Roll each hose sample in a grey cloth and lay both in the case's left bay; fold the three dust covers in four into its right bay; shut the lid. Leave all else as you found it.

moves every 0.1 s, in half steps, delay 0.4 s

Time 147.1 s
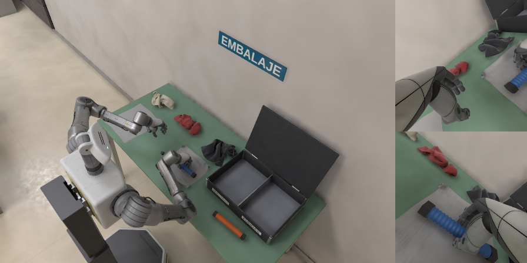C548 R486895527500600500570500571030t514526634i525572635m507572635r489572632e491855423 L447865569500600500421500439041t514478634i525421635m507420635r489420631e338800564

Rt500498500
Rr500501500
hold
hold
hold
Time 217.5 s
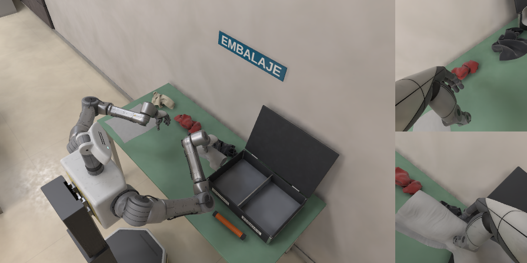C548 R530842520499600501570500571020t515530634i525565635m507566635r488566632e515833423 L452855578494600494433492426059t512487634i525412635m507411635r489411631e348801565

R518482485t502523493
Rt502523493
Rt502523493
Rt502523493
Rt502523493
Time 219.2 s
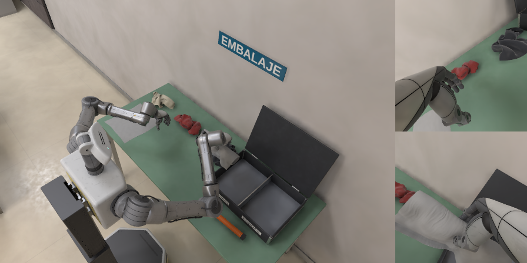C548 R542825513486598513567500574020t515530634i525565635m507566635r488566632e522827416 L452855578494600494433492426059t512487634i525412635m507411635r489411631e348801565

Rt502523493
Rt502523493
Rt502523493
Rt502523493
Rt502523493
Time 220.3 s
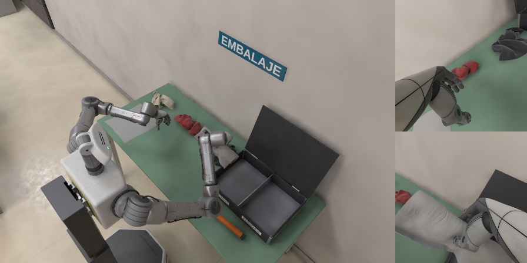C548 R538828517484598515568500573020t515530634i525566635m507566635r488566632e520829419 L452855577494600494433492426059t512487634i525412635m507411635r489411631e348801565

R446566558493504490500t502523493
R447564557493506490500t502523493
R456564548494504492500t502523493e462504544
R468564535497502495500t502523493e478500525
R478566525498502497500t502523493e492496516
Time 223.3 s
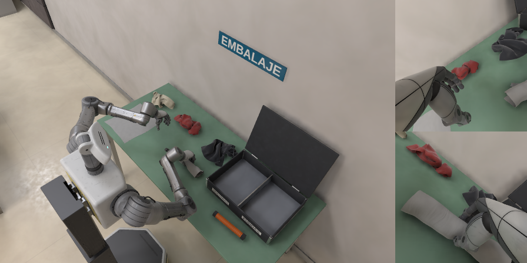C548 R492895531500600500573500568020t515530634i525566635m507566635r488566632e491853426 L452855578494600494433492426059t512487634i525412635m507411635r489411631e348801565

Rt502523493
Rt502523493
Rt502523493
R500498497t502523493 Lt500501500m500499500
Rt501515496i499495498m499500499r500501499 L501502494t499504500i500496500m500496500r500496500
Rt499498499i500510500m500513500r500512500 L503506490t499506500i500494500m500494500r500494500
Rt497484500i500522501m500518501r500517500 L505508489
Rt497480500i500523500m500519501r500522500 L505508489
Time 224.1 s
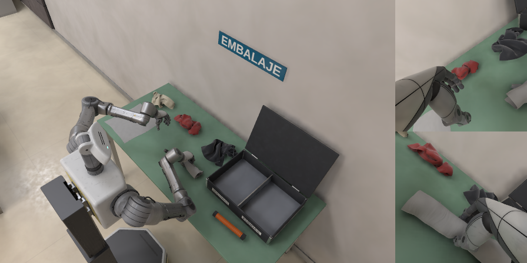C548 R492895530500600500573500568020t515530634i525565635m507566635r488566632e490854426 L452855578494600494433492426059t512487634i525412635m507411635r489411631e348801565

Rt497482500m500514500r500514499 L504510488
Rt499493499i500506499 L504510488
Rt500499500 L504510488
Rt500502500i500498500m500499500r500499500 L506510488
R499486496t500499500i500501500m500502500r500502500 L513514481498500501500
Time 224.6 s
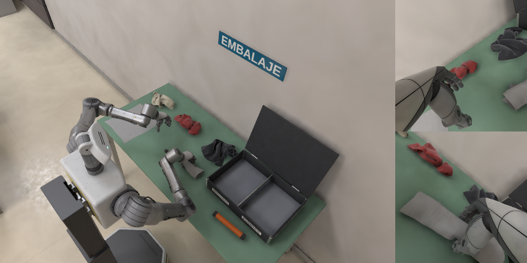C548 R492895530500600500573500568058t512513634i525589636m507586636r488588632e491854426 L453858576494600494433492426070t512492634i525406635m507406635r489405631e349803565

R498470494t499496500i500504500m500505500r500504500 L519520472495502503500
R497464495m500505500 L523524467495502503500
R499462496t500499500i499500500m500501500r501500500 L524524468496502505500
R504452492498500504500t500498500i500502500m500502500r500502500e517482510 L524524468496504505500
R514444485493498507500r500502500 L523524467495504503500
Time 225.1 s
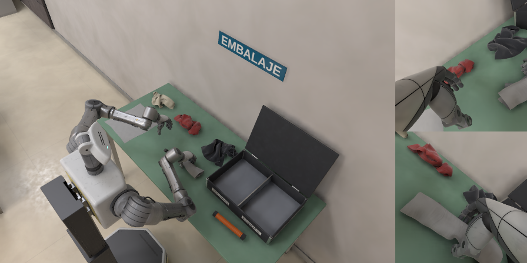C548 R491892530500600500573500568064t512511634i525591635m507591635r488591631e491853426 L456863571493599492433490427070t512492634i525406635m507405635r489405631e353807564

R526460472490498510500 L530526459495502503500
R540484460490500510500 L536530450497502502500e552526490
R550496453490500510500 L540532445498504504500
R549498451491498511500 L541532447
R547498452491498511500 L539534448497502502500
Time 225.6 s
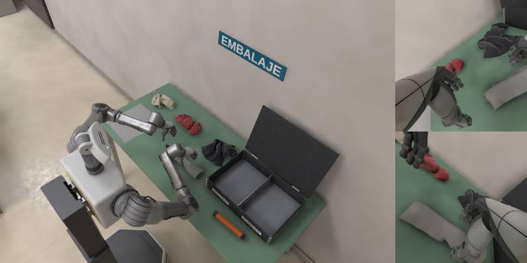C548 R494881527496600496573506568071t512508634i525595635m507595635r488595631e496850426 L463870562489599488431483429070t512492634i525406635m507405635r489405631e362813563

R544500454490498510500t500501500i500499500m500499500r500499500 L536534450497502502500t500499500i500501500m500501500r500501500
R528514470e518494480 L523534467498502501500t500496500i500502500
R509528489e505500489 L508534487t500499500i500501500
R500534497 L498536497
R497536500 L496536498t500502500
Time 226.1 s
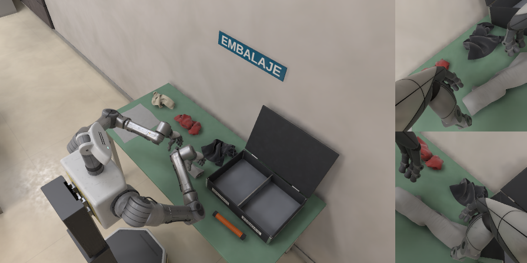C548 R507881514486598487570519568071t512508634i525595635m507595635r488595631e503849417 L474880549485598485430479431070t512492634i525406635m507406635r489405631e376822559

R499538498 L499536498
R499534498 L500532497
R500520497 L499520498
R499506498 L499506498
hold
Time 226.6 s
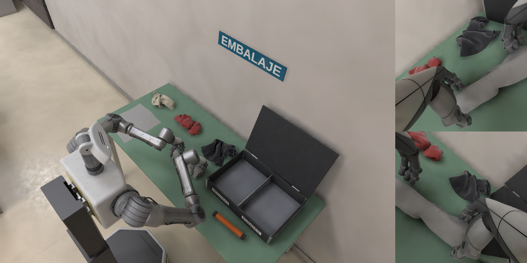C548 R508890513485598486570520568070t512508634i525594635m507594635r488594631e502851414 L475890547485598485430479432069t512492634i525407635m507406635r489406631e377827555

hold
hold
R500498497
hold
L502498499
hold
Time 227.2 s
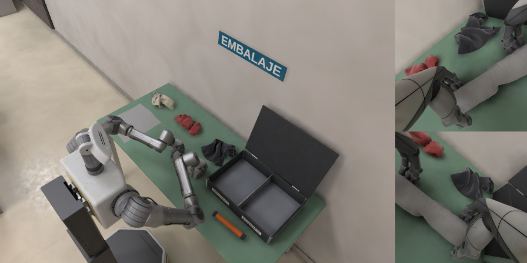C548 R508893513486598486570520568070t512508634i525594635m507594635r488594631e501851414 L475893547485598485430479432069t512492634i525407635m507406635r489406631e377829554

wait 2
R502498499496500505500t501503500i500496500m500497500r500497500 L500498500498500504500t500498500i500503500m500503500r500503500
R504500502493500507500t501507500i500493500m500493500r500493500 L501500502493502507500t501495500i500507500m500507500r500506500e518486505
R505500504491500509500t502510500i500490500m500490500r500490500 L502502503493502507500t501492500i500510500m500510500r500509500
R502500503491500509500t502511500i500489500m500489500r500489500 L501502502493500507500t502490500i500511500m500511500r500511500
R501500502491500509500t502511500i500489500m500489500r500489500 L501500502493500510500t502490500i500511500m500511500r500511500
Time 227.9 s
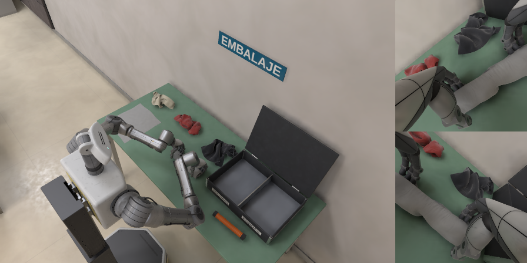C548 R508893512484598485570522568069t512509634i525593635m507593635r488594631e502851414 L475893547484597484430478432068t512492634i525407635m507407635r489406631e378828555

R500498500493500510500t501509500i500489500m500489500r500489500 L502498499493500510500t502490500i500511500m500511500r500512500
R502498499493500510500t501509500i500489500m500489500r500489500 L502498499491500509500t502490500i500511500m500511500r500511500
R502498499491500509500t501509500i500490500m500489500r500490500 L501498502491500509500t502490500i500505500
Rt502510500i500495500m500494500r500495500 L500498500495500506500t502489500i500506500m500506500r500505500
R499498498498500501500t500503499i499498499m500498499r500496500 Lt500497499i500503499m500503499r500505500
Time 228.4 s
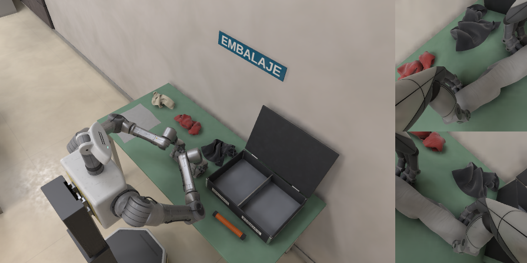C548 R509894513476594477568534566038t514523634i525577635m507578635r489578631e502848420 L476894548476594477432467435039t514479634i525423636m506422635r489422631e382825555

Rt501514497i499492498m499494498r500495500 Lt501488497i499509498m500507498r500507500
Rt502522495i498486497m499491497 Lt502478494i498515496m500510496r500507500
Rt503527493i498484496m499489497r500496500 Lt503472493i498517496m500511497
Rt503527493 Lt503473493
Rt503527493 Lt503473493m499510497
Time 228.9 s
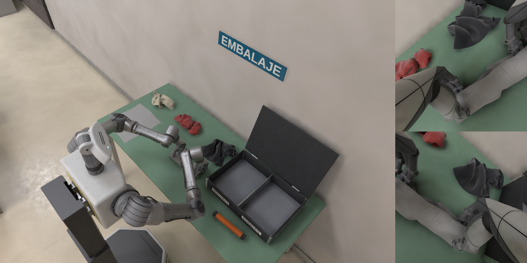C548 R509894513472592473566539564034t514522635i525572636m507574636r489567631e502847422 L476894548472592473434461436034t514477635i525428636m507427636r489433632e384824555

Rt503526493 Lt503473493
Rt503526493 Lt503473493
R499498496503500498500t503526493 L498498497503500498500t503473493
R495496493512500486500t503526493 L494496495511500487500t503473493
R492496489521500478500t503526493 L490494490521500478500t503473493
R487494485525502473500t503526493 L486492488525500473500t503473493
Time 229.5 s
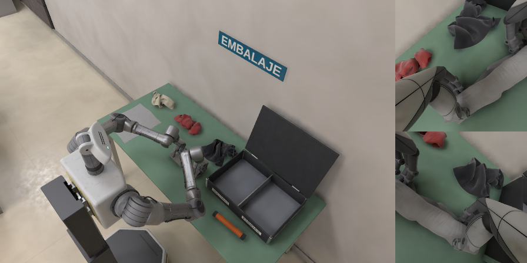C548 R509894513472592473566539564031t514524634i525571636m506572636r489564632e502847422 L476894548472592473434461436032t514477635i525429636m507428636r489437632e384824555

R487496485526502472500t503526493 L485494486525500473500t503473493
R488496486528500473500t503526493 L486498488526500474500t503473493e459528490
R489498488526500474500t503526493e491522453 L487498489528500473500t503473493e461530486
R491498487525500473500t503526493 L487498489526500472500t503473493e459534480
R490498485526500472500t503526493 L488498486525500473500t503473493e461536476
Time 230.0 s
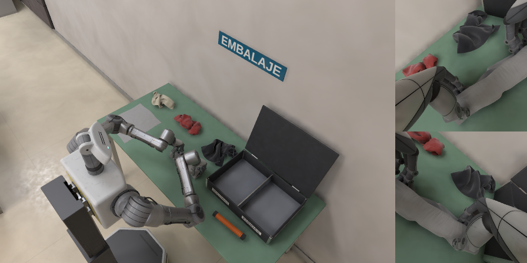C548 R508893512488599488571517568031t514524634i525571636m506572636r489564632e500853411 L475893547488599488429483432032t514477635i525429636m507428636r489437632e374830554

R487498485528500473500t503526493 L486498488525500473500t503473493e464536474
R488498486528500473500t503526493 L486500488526500472500t503473493e465536471
R489500488526500472500t503526493 L486502488526500472500t503473493e466536470
R491502487525500473500t503526493 L489502488528500473500t503473493e471536469
R488502486525500473500t503526493 L487502489528500473500t503473493i498516495e475534468
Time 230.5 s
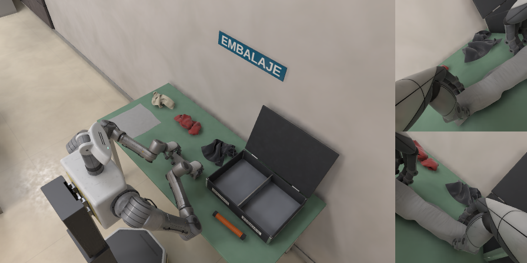C548 R506893510513598513571482568031t514524634i525571636m506572636r489564632e496860398 L473892545513598512429518432032t514477635i525429636m507428636r489437632e363839549

R489504488524498475500t503526493 L487504489523500474500t503473493e479526473
R494502492516498484500t503526493 L493504493514500485500t503473493e488516484
Rt503526493 L498500497505500494500t503473493e498506494
Rt503526493 L500500500t503473493
Rt503526493 Lt503473493
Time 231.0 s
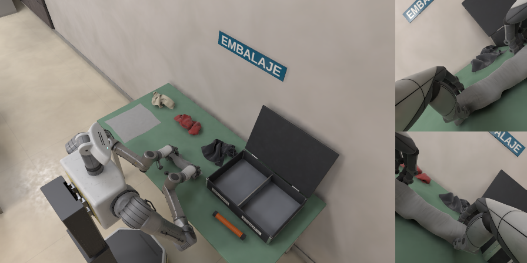C548 R504892508537586535562449560031t514524635i524571636m506572636r489564632e490864389 L470892543536586535438551440032t514477635i525429636m507428636r489437632e355847541

Rt503526493 Lt503473493
Rt503526493 Lt503473493
Rt503526493 Lt503473493
Rt503526493 L499498498500500503500t502478494i499511496m500506497r500497500
Rt503526493 L499496498498500504500t501491498i499499499m500497499r500489500
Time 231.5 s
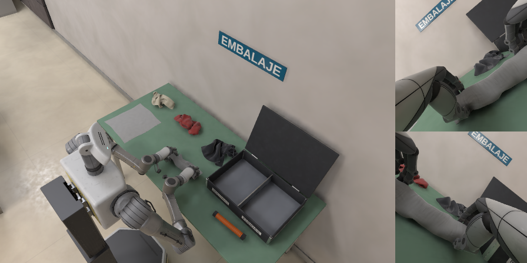C548 R504892508540583539560444558031t514524635i524571636m506572636r489564632e490864388 L470892542541583539440556443032t514477635i525430636m507428636r489437632e354848540

Rt503526493 L500496500497498502500t499503499i500489499m500490499r500480500
Rt503526493 L500494500498498504500t501495500i499498500m500499500r500493500
R499498498500500500500t503526493 L500494500493500510500t500499500i500497500m500499500r500496500
Rt503526493 L503496500483500517500t500501500i500497500m500499500r500498499
Rt503526493 L504496502479500519500t499507500i500492500m500493500r500492500
Rt503526493 L504496502481500521500t498512500i500490500m500490500r500489500
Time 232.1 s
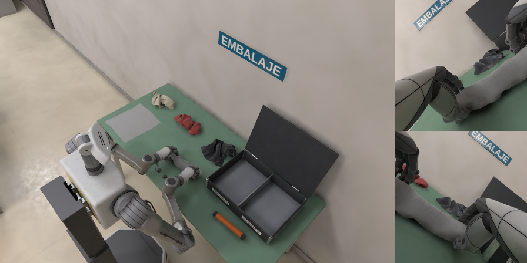C548 R504892508540583539560444557031t514524634i524571636m506572636r489564632e490864388 L470892543538585537439553441038t514477634i525423636m507421635r489422632e355847541

Rt503526493 L504496502481500521500t498511500i500492500m500492500e526472526
Rt503526493 L504498502479500522500t499506500r500495500
Rt503526493 L503500500479500522500t500501500
Rt503526493 L503500500481500521500
Rt503526493 L504498502481500521500
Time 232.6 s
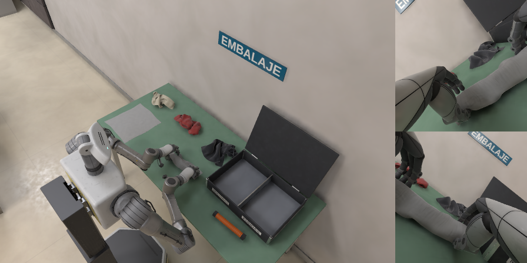C548 R504892508540583539560444558031t514524634i524571636m506572636r489564632e490865388 L470892543522595521432530434055t513485634i525414636m507414636r489414632e359842546

Rt503526493 L504498502481500521500
Rt503526493 L504500502481500521500
Rt503526493 L504500502481500521500e534470517
Rt503526493 L502500503481500521500
Rt503526493 L502500503481500521500
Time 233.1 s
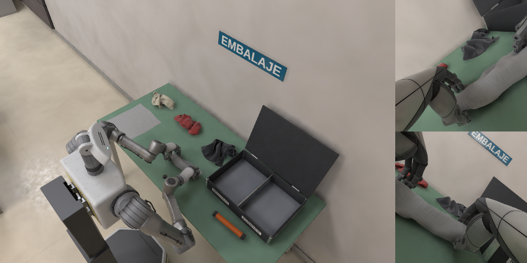C548 R504892508540583539560444558031t514524634i524571636m506572636r489564632e490865388 L471893543502600502428503431058t512486634i525412636m507413636r489412632e366836551

Rt503526493 L503498500488500514500
Rt503526493
Rt503526493
Rt503526493 L497498500500500500500
Rt503526493
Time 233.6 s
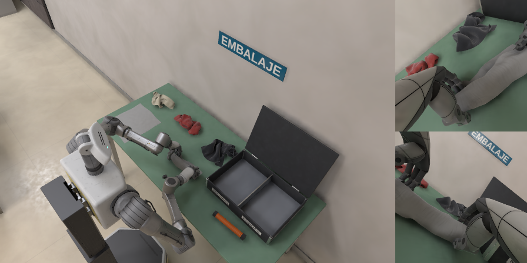C548 R504892508540583539560444558031t514524634i524571636m506572636r489564632e490864388 L471894543484598485430478432058t513486634i525412636m507413636r489412632e374829554

Rt503526493
Rt503526493 Lt500498500i500502500m500502500r500502500
Rt503526493 L500500497497500502500t501495500i500505500m500505500r500505500
Rt503526493 L500500497493500507500t501495500m500505500
Rt503526493 L499500498491498509500t501495500i500505500m500505500r500505500
Rt503526493 L499500498491498509500t501495500i500506500m500505500r500506500
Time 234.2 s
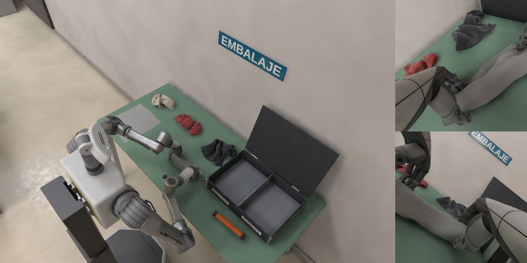C548 R504892508540583539560444558031t514524634i524571636m506572636r489564632e490864388 L471894543483597484430477433057t513486634i525412636m507413636r489412632e374829554

Rt503526493 L500498500491500509500t501492500i500508500m500508500r500508500
Rt503526493 L501498502491500509500t502490500i500510500m500510500r500510500
Rt503526493 L502500499491500509500t502489500i500511500m500511500r500511500
Rt503526493 L502500499491500509500t502491500i500506500m500506500r500506500
Rt503526493 L502498499495500506500t501497499i500503499m500502499r500505500
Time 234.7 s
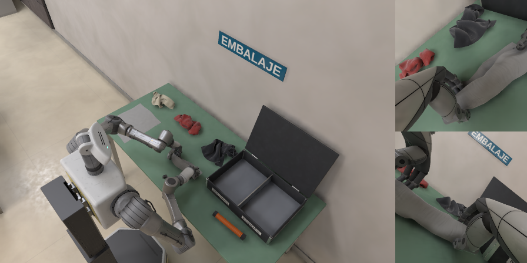C548 R504892508540583539560444558031t514524634i524571636m506572636r489564632e490864388 L471894543477595478432468434043t514479634i525420636m507420636r489420632e377828555

Rt503526493 L499498498t502486497i499509498m499506498r500506500
Rt503526493 Lt503477494i498514496m499509497
Rt503526493 Lt503471493i498516496m499510497
Rt503526493 Lt503472492i498516495r500502499
Rt503526493 Lt503472492
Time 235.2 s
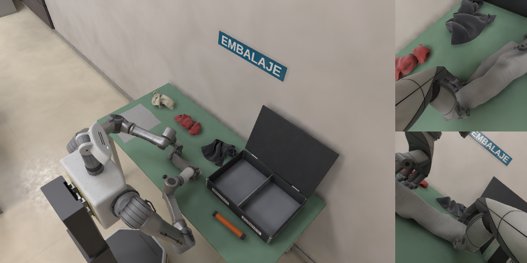C548 R504892508540583538560444558031t514524634i524571636m506572636r489564632e490864388 L471894543471591471435459436033t514477635i525428636m507427636r489431632e380826555

Rt503526493 Lt503472492
Rt503526493 Lt503472492
Rt503526493 Lt503472492
Rt502524494i499486496m500491497r500501500 Lt503472492
R498498497498500501500t501514497i500495498m500498498r500507500 Lt503472492
R496496498498500504500t500500499i500506499m500507499r500515500 Lt503472492
R496496498t499494500i500512499m500511499r500518500 Lt503472492
R496496498496498505500t500502500i500501500m500500499r500505500 L498498497505500497500t503472492
R498496497486500512500t500499500i500502500m501500500r500501500 L494496492517502486500t503473492
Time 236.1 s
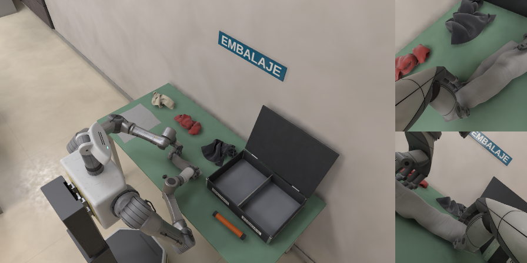C548 R504892508540583538560445558031t514524634i525571636m506572636r489565632e489864388 L471894543471591471435459436032t514476635i525428636m506428636r489437631e380826555

R500496497481500518500t500498500i500502500m500501500r500502500 L489494488524502475500t503473492
R499494498481500521500t499492500i500508500m500508500r500508500 L488494486525500473500t503473492e457520494
R499496498481500521500t498490500i500509500m500510500r500510500 L488494486526500472500t503473492
R499500498479500522500t499493500 L488496486526500472500t503473492
R499500498478500521500e521486529 L488496486526500472500t503473492
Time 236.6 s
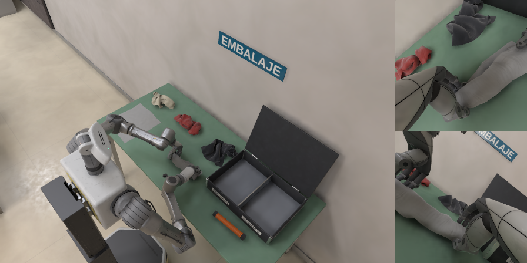C548 R503892507533589532564454561037t514524634i525577636m507577635r489578632e490864390 L470894543477595479431469434032t514475635i525428636m506427636r489437631e375829555

R499500498479500519500m500501500 L488498486525502473500t503473492
R500498497481500521500 L487498489526500472500t503473493
R499500498479500522500 L486498488526500472500t503473493
R499500498479500519500 L488498486526500472500t503473493e467530474
R499500498479500519500 L489500488528500473500t503473492e473528475
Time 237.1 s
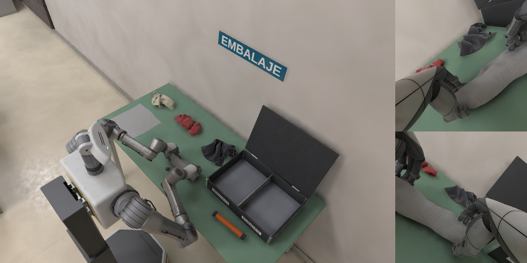C548 R502893506514598514570480568057t513514634i525587636m507588635r488588632e494861397 L468893541503600503428505431032t514475634i525428636m506427636r489437631e363837550

R502500499481500521500 L489500488528500473500t503473492e472530471
R500502497481500521500 L491502487526500472500t503473492e474530470
R499500498483500517500 L492502489522502475500t503473493
R499498498490500510500 L494502492512502486500t503473493
L498500497t503473493
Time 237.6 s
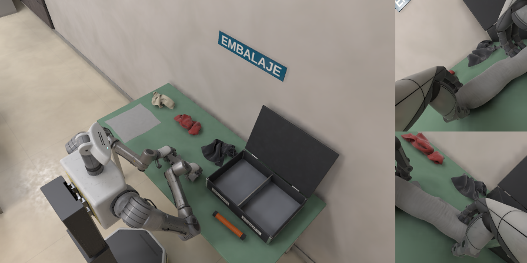C548 R501894506494600494572508569058t513514634i525587635m507588635r488588632e497858405 L466893539528592528434539436032t514475635i525428636m506427636r489437631e354845543

Lt503473492
Lt503473492
R500500497500500500500t501503500i500497500m500497500r500497500 Lt503473492
R498500497498500504500t501505500i500495500m500495500r500495500 Lt503473493
R498498497495500506500t501505500i500495500 Lt503473493
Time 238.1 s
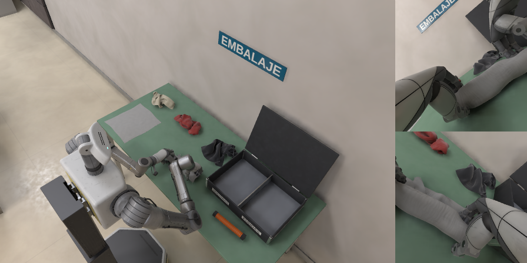C548 R500894505484597484570523568058t513514634i525587635m507588635r488588632e498856409 L466893538540583539440556443031t514475635i525428636m506427636r489437631e351848539

R500498497493500507500t501505500i500495500m500495500r500495500 Lt503473493
R500498497491500509500t501506500i500494500m500493500r500493500 Lt503473492
R500498497491500509500t501508500i500491500m500491500r500491500 Lt503473492
R502500499491500509500t502510500i500490500m500489500r500489500 Lt503473492
R503500500490500510500t502511500m500489500r500494500 Lt503473493
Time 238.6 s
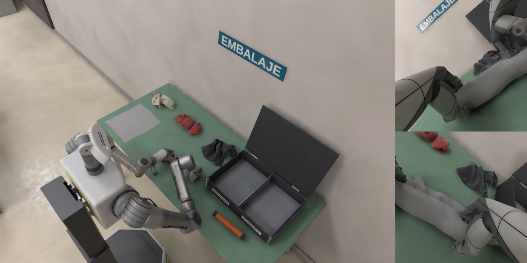C548 R500894505480596481569528567048t513519634i525582636m506583635r489583632e498855410 L466893538540583539440556443032t514475635i525428636m506427636r489437631e351848539

R500498500491500509500i500494500m500494500r500494500 Lt503473493
Rt500503499m500498499r500495499 L499498498500498500500t503473493
Rt501512497i499491498m500494498r500493500 Lt503473492
Rt502521495i499487497m500491497r500494500 Lt503473492
Rt503528493i498483495m500490497 Lt503473492
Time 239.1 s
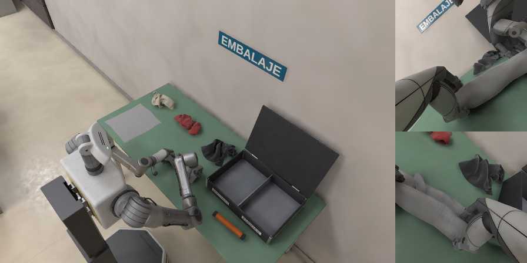C548 R500894505472592472566540564034t514524635i525574636m507574637r489572632e499853414 L466893538540583539440556443032t514475635i525428636m506427637r489437631e351848539

Rt503528493 Lt503473492
Rt503528492 Lt503473493
Rt503528492 Lt503473493
Rt503528492 Lt503473493
Rt503528492 Lt503473492
